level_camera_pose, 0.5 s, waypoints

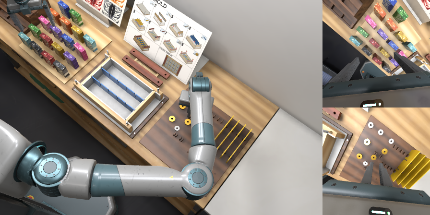R 141 1255 527, 0 100 0, 96 0 -26, 21. L -557 1156 923, 0 100 -1, 98 0 21, 128. Camera 1379, 0 91 41, 100 0 0
R535814382500600500596500474021 L361789481500600499598500521128

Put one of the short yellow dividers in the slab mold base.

R569816369500600500577500436021
